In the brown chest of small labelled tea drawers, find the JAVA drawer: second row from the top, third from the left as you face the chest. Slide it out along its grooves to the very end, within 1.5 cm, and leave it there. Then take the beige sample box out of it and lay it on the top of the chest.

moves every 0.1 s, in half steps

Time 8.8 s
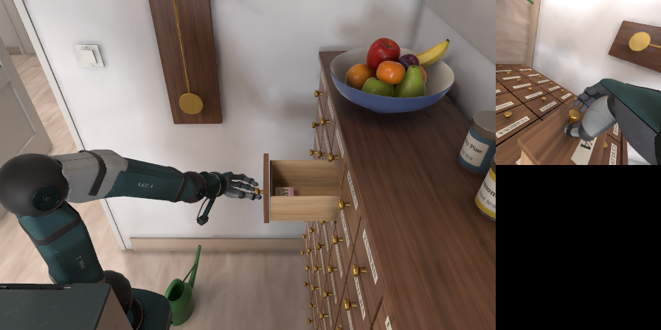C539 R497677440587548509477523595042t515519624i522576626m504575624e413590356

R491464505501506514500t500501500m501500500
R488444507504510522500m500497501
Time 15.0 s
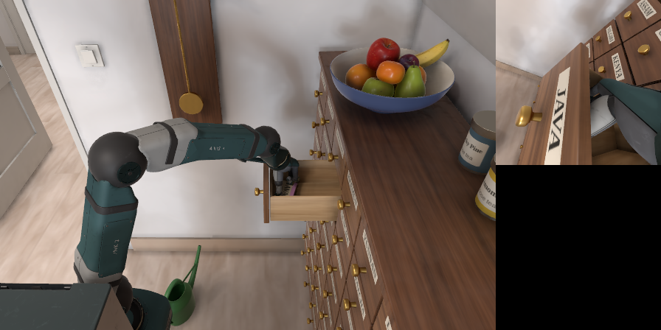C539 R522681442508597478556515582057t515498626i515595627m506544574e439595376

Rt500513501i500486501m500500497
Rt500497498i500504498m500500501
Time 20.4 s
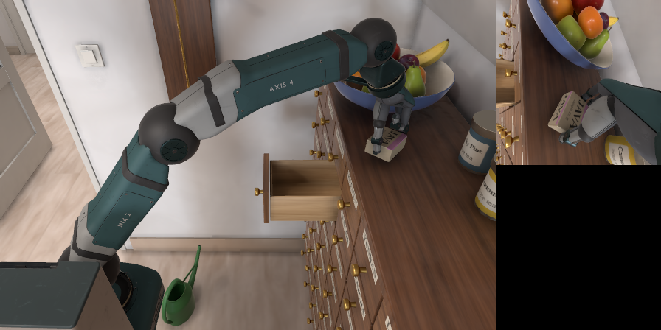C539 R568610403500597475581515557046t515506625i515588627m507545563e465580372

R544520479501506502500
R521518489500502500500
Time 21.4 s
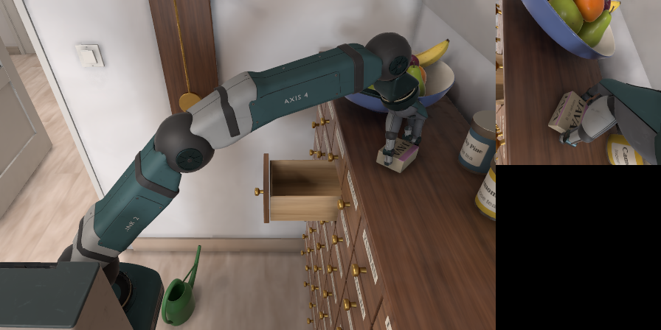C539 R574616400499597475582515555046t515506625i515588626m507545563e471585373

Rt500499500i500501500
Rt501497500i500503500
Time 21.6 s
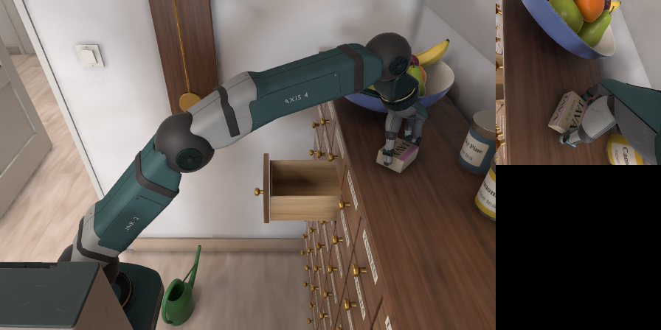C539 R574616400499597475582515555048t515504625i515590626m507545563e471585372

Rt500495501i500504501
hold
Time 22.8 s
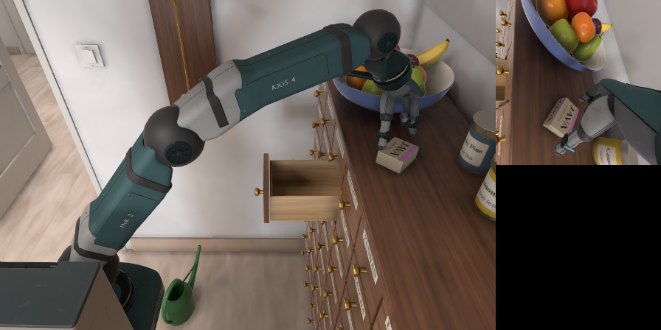C539 R570604402508596474579510561066t515491624i515600626m506543575e467581372

R426440502502496496500t500497499i500506498
R418454498503500500500
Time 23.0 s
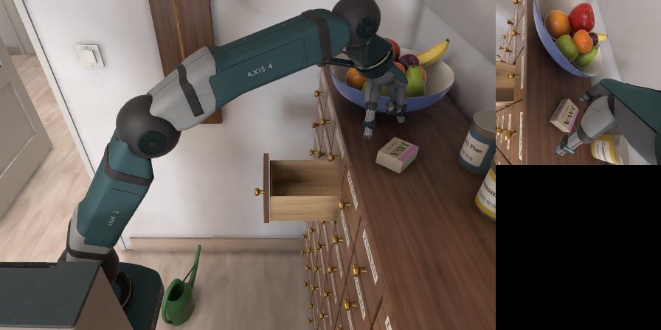C539 R561598402509596475578509561068t515489623i515602625m506543575e459575371

R422470494504504502500
R441484495504504505500
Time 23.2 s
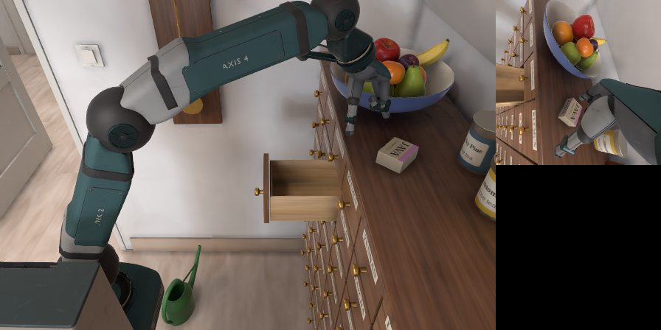C539 R553595401508597476579508560069t515489623i515602625m506543575e450570368

R460490498502504503500
R482498499
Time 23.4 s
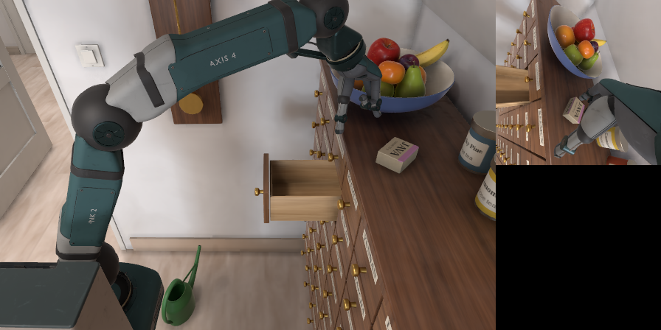C539 R550594401507597477580508559069t515489623i515602625m506543575e445568367

hold
hold
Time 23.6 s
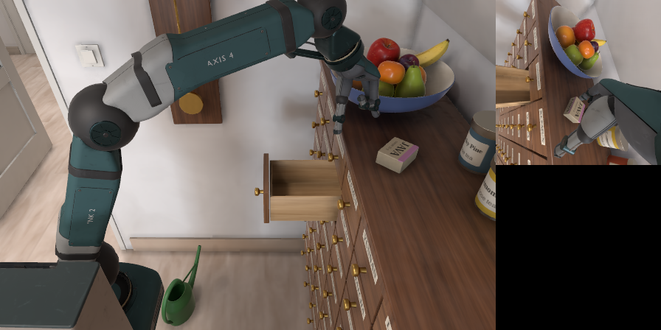C539 R549595401507597477580508559069t515489623i515602625m506543575e444568367

hold
hold
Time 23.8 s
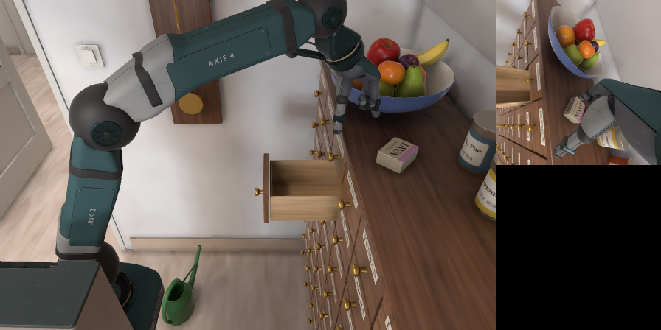C539 R549595401507597477580508559069t515489623i515602625m506543575e445568367

hold
hold
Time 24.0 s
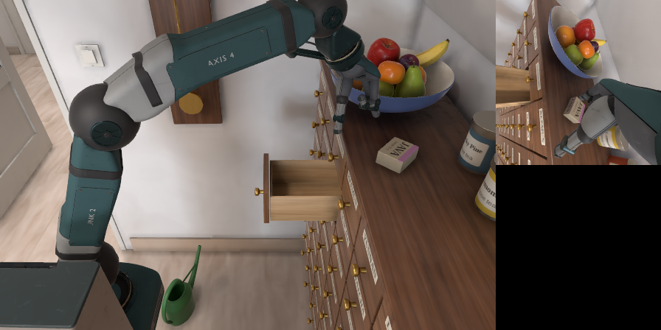C539 R549595401507597477580508559069t515489623i515602625m506543575e445568367

hold
hold
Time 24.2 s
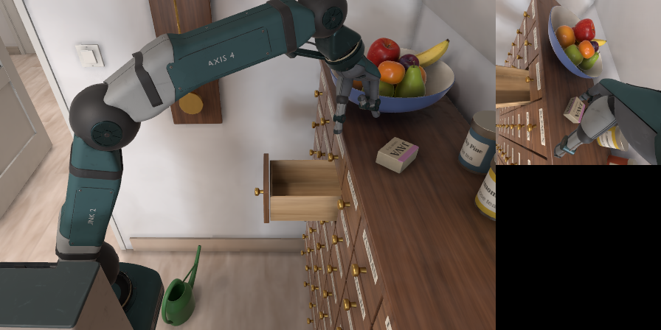C539 R549595401507597477580509559069t515489623i515602625m506543575e445568367

hold
hold
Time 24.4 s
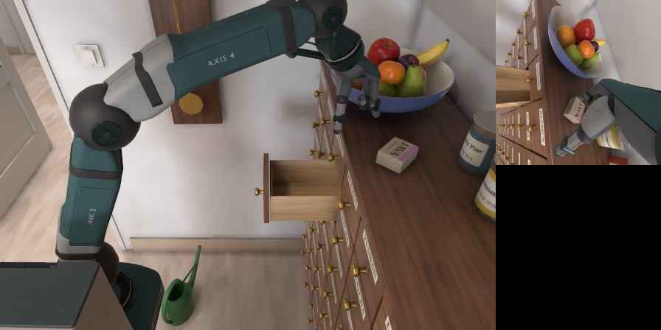C539 R549595401507597477580509559069t515489623i515602625m506543575e445568367

hold
hold
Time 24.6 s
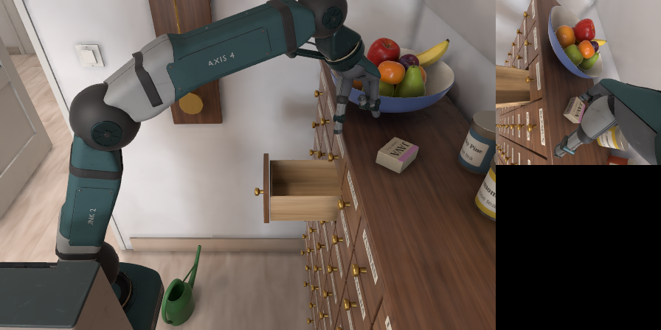C539 R549595401507597477580509559069t515489623i515602625m506543575e445568367

hold
hold
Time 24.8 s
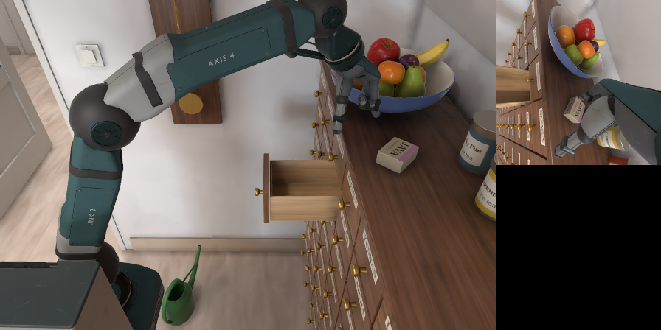C539 R549595401507597477580509559069t515489623i515602625m506543575e445568367

hold
hold
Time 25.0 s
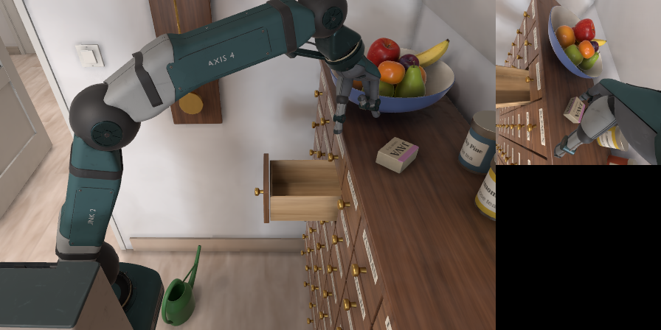C539 R549595401507597477580509559069t515489623i515602625m506543575e445568367

hold
hold
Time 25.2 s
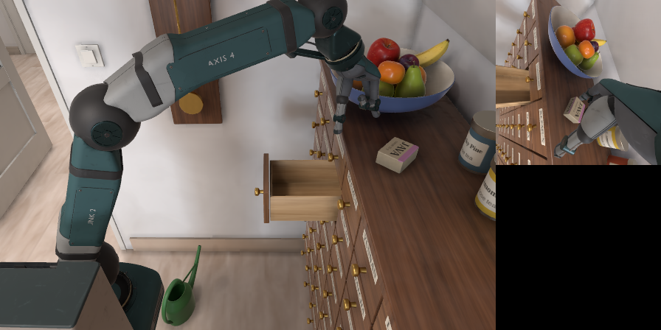C539 R549595401507597477580509559069t515489623i515602625m506543575e445568367

hold
hold
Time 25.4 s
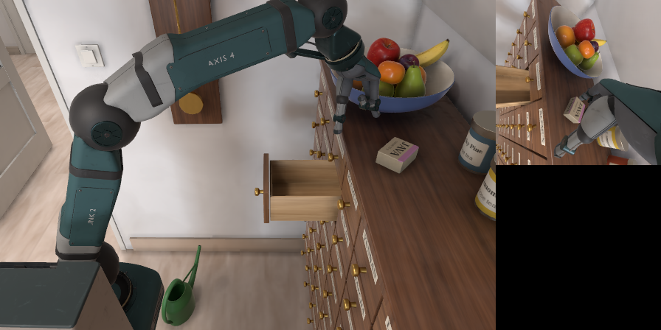C539 R549595401507597477580509559069t515489623i515602625m506543575e445568367

hold
hold
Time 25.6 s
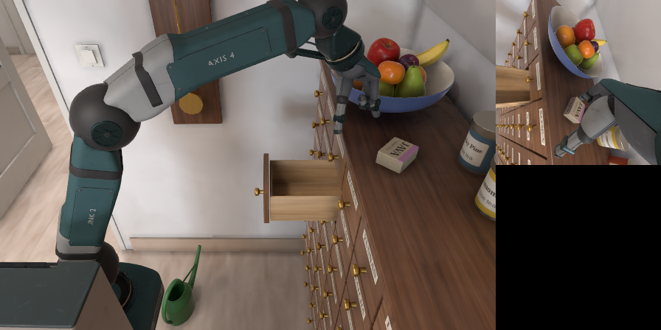C539 R549595401507597477580509559069t515489623i515602625m506543575e445568367

hold
hold
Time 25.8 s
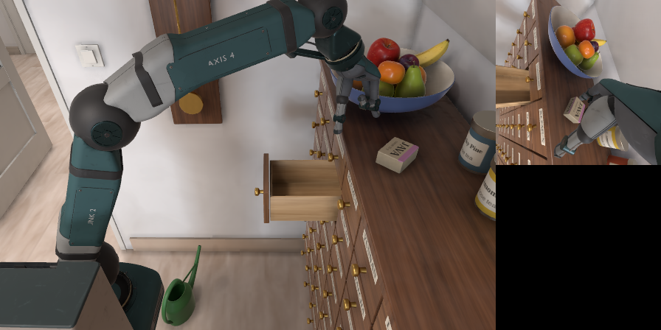C539 R549595401507597477580509559069t515489623i515602625m506543575e445568367

hold
hold
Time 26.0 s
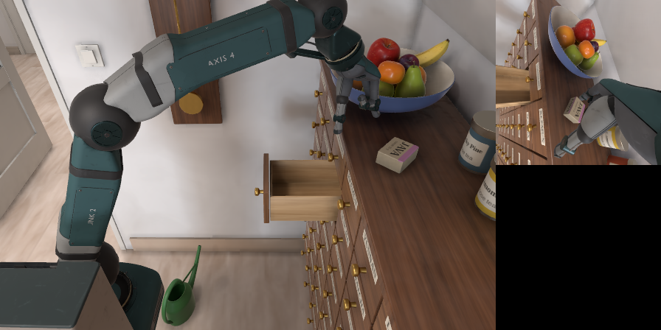C539 R549595401507597477580509559069t515489623i515602625m506543575e445568367

hold
hold
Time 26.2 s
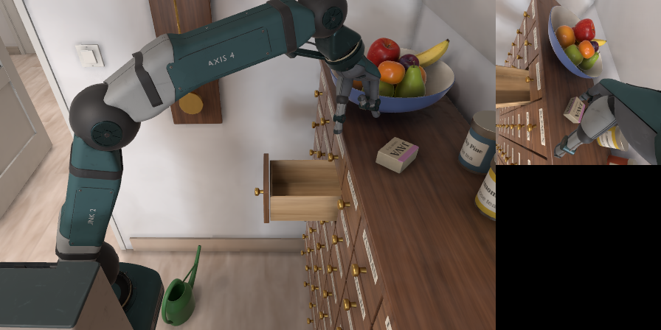C539 R549595401507597477580509559069t515489623i515602625m506543575e445568367

hold
hold
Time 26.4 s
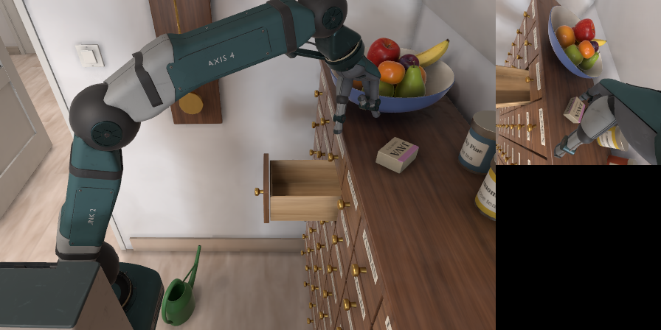C539 R549595401507597477580509559069t515489623i515602625m506543575e445568367

hold
hold
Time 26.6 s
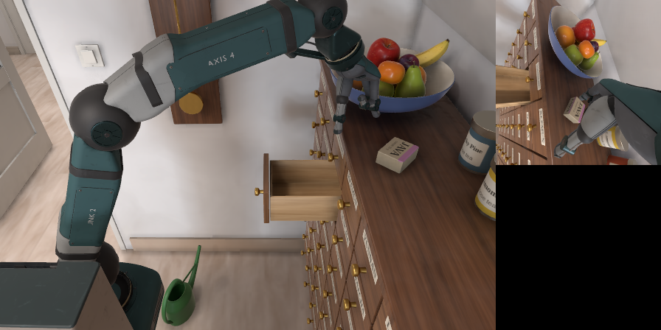C539 R549595401507597477580509559069t515489623i515602625m506543575e445568367

hold
hold
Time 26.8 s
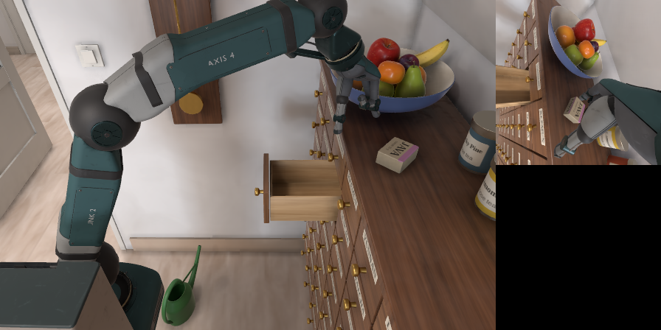C539 R549595401507597477580509559069t515489623i515602625m506543575e445568367

hold
hold
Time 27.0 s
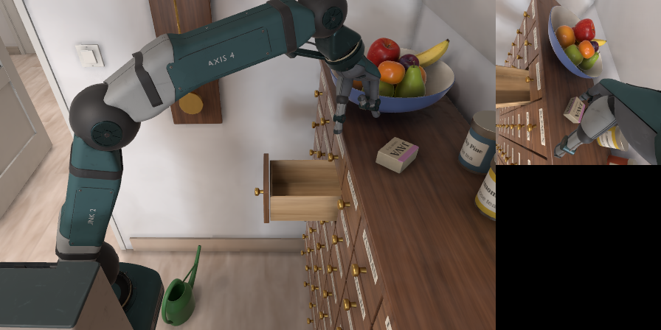C539 R549595401507597477580509559069t515489623i515602625m506543575e445568367

hold
hold
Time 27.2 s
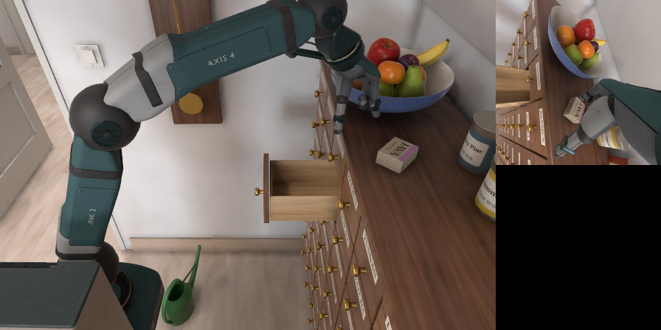C539 R549595401507597477580509559069t515489623i515602625m506543575e445568367

hold
hold
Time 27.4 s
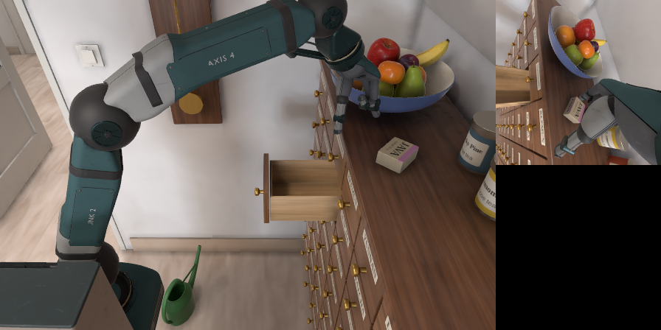C539 R549595401507597477580509559069t515489623i515602625m506543575e445568367

hold
hold
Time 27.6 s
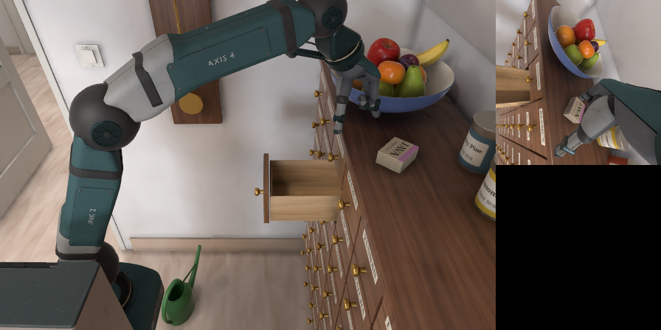C539 R549595401507597477580509559069t515489623i515602625m506543575e445568367

hold
hold
